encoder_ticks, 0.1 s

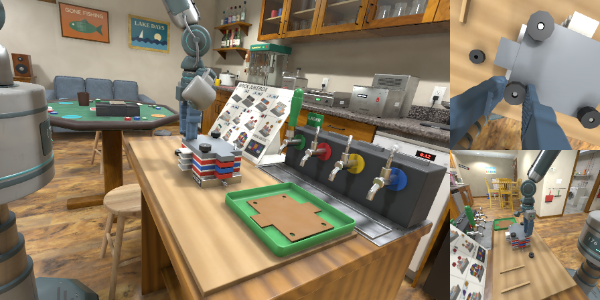R joints 24 41 107 0 32 155, 516 -218 117, 1 0 -100, 1 -100 0, 28. Torso joints 258. Camera 228 -828 295, 53 79 -30, 84 -53 10
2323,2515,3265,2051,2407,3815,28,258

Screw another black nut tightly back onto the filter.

2325,2513,3272,2050,2403,3949,0,258
